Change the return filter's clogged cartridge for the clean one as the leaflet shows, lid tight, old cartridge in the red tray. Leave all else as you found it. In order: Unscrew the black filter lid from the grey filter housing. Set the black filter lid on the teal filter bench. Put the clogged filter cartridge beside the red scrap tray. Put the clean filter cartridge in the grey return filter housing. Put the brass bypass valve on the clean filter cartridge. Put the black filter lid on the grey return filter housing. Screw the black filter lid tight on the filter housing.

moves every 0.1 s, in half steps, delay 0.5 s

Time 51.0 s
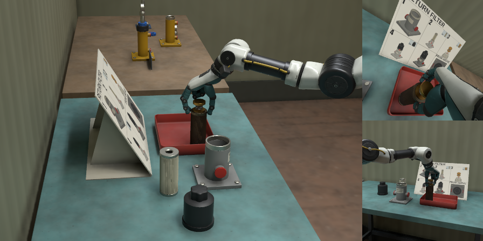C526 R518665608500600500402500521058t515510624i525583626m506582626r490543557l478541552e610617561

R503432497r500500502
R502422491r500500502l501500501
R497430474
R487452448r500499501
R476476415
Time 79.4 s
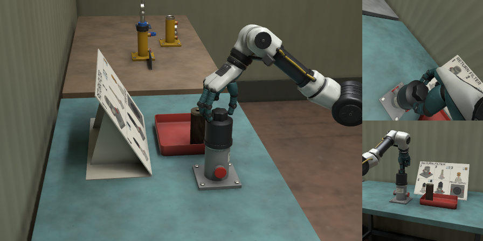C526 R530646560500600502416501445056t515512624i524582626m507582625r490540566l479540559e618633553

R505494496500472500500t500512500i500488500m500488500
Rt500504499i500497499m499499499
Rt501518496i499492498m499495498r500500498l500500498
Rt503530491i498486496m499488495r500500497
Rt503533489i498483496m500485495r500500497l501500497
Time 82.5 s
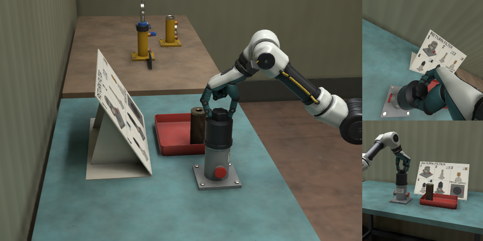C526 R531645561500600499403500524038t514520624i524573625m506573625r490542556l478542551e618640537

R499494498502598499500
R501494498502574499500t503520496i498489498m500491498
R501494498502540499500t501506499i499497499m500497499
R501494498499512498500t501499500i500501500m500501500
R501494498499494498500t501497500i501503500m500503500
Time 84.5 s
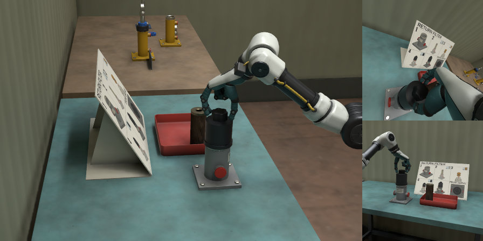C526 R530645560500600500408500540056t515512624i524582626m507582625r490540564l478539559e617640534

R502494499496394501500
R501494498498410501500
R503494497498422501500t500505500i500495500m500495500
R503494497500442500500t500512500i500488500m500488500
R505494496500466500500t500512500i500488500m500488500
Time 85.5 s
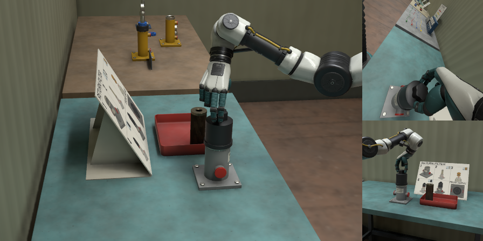C526 R530645560500600500475500403050t515514624i524579626m507579625r490540566l478539559e603611553

R503496497502510499500t503535488i498481495m500482494r500500497
R501496498502532499500r500500497l500500498
R501496498500558500500r500500497l500500498
R503496497500580500500
R503496497501594502500t504533489i498482496m499484495r500501497l500501498
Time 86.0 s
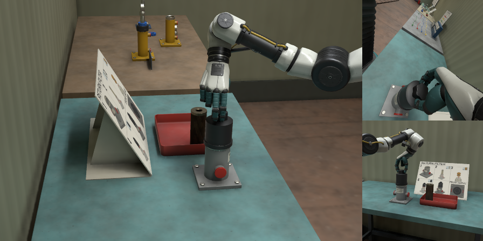C526 R530645560500600500485500401038t515521624i524574625m506573625r490540563l479539557e602609553

R503496497501608502500t505532490i498483496l500501498
R501496498500618500500t505531490m499485495
R501496496500622500500t505530491i497484496r500501499l500501499
R501496496500624500500t504529491
R501496496501626502500r499501499l500501499
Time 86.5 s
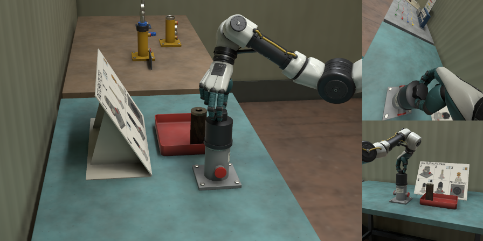C526 R531645560501600500454500411037t514521624i524573625m507573625r490540559l479540554e609620555

R501496498500626500500
R501496498502626499500
R501496498501626498500
R501496498501626498500
R501496498501624498500
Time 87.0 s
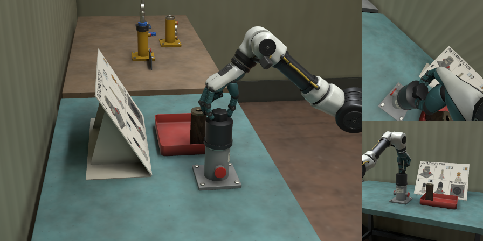C526 R531645560500600500401500487038t514520624i524573625m506573625r490541557l478541551e620638548

R501496498501622498500
R501496498501620498500
R503496497502604499500
R504496499502582499500t504526493i498486497m500488497r500501500
R504494499499548498500t502511498i499494499m500495499
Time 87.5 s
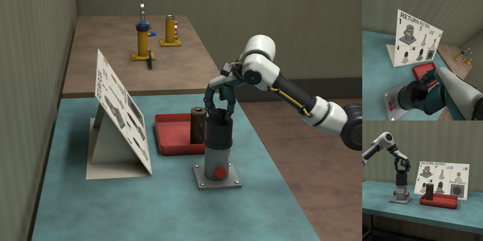C526 R531646560499600499439501579038t514520624i524573625m506573625r490542556l478542551e614637526

R504496499499520498500t500499500i500501500m500501500r500499500
R504496499500498500500t500497500i500503500m500503500r500499500
R503496497500484500500t500496500i500505500m500505500
R503496497500460500500t500491500i500509500m500509500r500500503l500499503
R501496498500434500500t500493500i500506500m500506500r500499504
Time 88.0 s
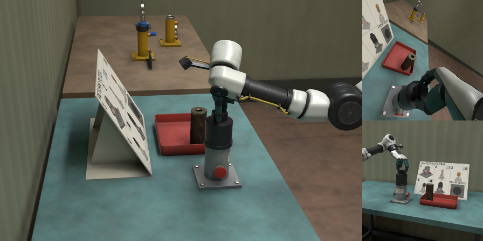C526 R530646560499600500523500597038t514520624i524573625m506573625r490542556l478542551e601620521

R503498497500406500500t501497500i500503500r500499507l501498506
R501496498500388500500m501500500l500500503
R504496499500378500500t501501500r500500504l500500503
R502496499500376500500t500501500r500500502l500500502
R501496498501376502500r500500502
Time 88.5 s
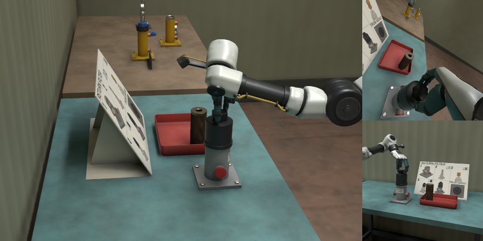C526 R530645560500600500521500598050t514514624i524579625m506579625r490541557l478541551e601620522

R501496498501376502500
R503496497500376500500r500500501l501500501
R503496497500376500500
R501496498500374500500
R501496498498374501500l500499501
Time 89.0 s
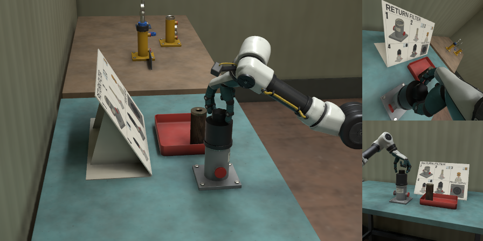C526 R531646560501600499445501584056t515511624i524582625m506582625r490540564l478540557e613637526

R501496498498374499500
R504496499498376499500
R501494498496390499500
R502494499498406499500
R503494497498418499500t500501500i500499500m500499500
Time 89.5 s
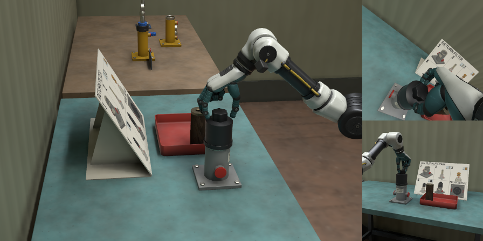C526 R531646560500600501400500496056t515511624i524582625m507582625r490540566l479540559e619638547

R505494496500436500500t500512500i500488500m500488500
R505494496500460500500
R503496497500480500500t500511500i500489500m500489500
Rt500506499i500498500m500498499
R504496499t501520495i499493498m499493497r500500497l501500498
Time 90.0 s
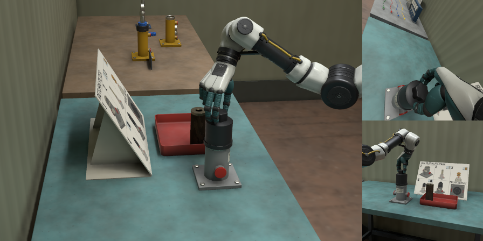C526 R530646560500600500454500411056t515511624i524582625m507582625r490540566l478539560e609620555

Rt503533489i498486496m499487494
Rt503533489i498484496m499485494r500500497l501500497
R503494497501506502500t503535488i498480495m500481493r500500497
R503496497501526502500l501500497
R503496497500550500500m500481494r500500497
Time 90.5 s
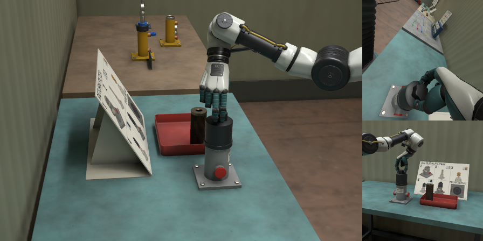C526 R530645560500600500485500401040t515518625i524573626m507573626r490540566l478539560e601608553

R503496497500574500500t503533489i498482495m499482494l500500498
R503496497500590500500t503532490m499483495r500501497l500500498
R503496497500604500500t504530491i497484496m499484495l500501498
R503496497500614500500t504529491i497485496r500501498
R501496496500622500500t504528492m500485495r500501498l500501499
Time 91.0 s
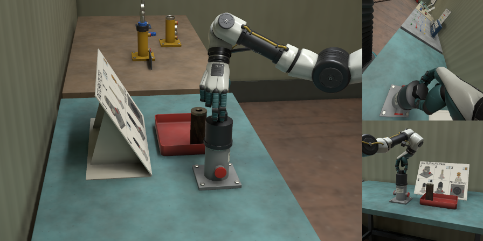C526 R530646560500600500479500402037t515521624i524573625m506573625r490540561l479539556e603611553

R501496498501624502500t503527492l500501499
R501496498500626500500r499501499
R501496498502626499500r499501499l500501499
R501496498502628499500
R501496498502626499500
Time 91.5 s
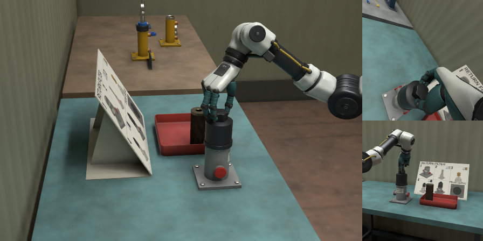C526 R531646560501600500418500443038t515521624i524573625m506573625r490541558l479540552e617631555

R501496498502624499500
R501496498501624498500t503529491r500501500
R501496498501624498500
R501496498501624498500
R503496497502610499500
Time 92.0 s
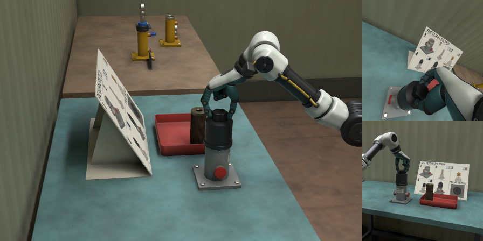C526 R531646560500600499405500532038t515520624i524573625m506573625r490542556l478541551e618640534

R503496497502590499500t503531491
R503494497500558500500t501516497i499492499m500492498
R503494497499528498500t500499500i500499500m500499500
R503496497500504500500t500498500i500502500m500502500
R503496497500490500500t500496500i500504500m500504500
